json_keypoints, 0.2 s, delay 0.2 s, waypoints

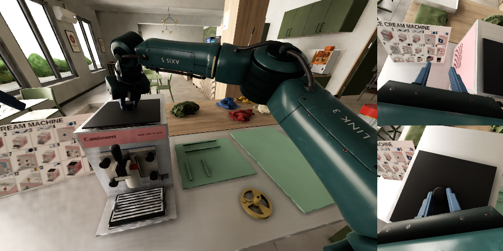R 583 104 368, 50 29 -81, 50 -87 0, 31. L 512 380 413, 64 0 -77, 0 -100 0, 45. Base. Camera 118 -19 532, 85 -18 -50, -20 -98 0
{"right": {"points": [522.5, 69.7, 465.4, 570.4, 126.3, 367.6, 595.7, 82.2, 367.7]}, "left": {"points": [435.3, 380.0, 505.4, 512.3, 347.5, 413.3, 512.4, 412.2, 413.4]}, "base": [0.0, 0.0, 0.000]}

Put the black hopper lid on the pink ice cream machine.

{"right": {"points": [524.8, 69.4, 460.0, 580.0, 112.8, 362.2, 589.9, 95.5, 362.1]}, "left": {"points": [434.9, 379.2, 505.2, 512.1, 347.1, 413.2, 512.1, 411.7, 413.4]}, "base": [0.0, -0.2, 0.000]}
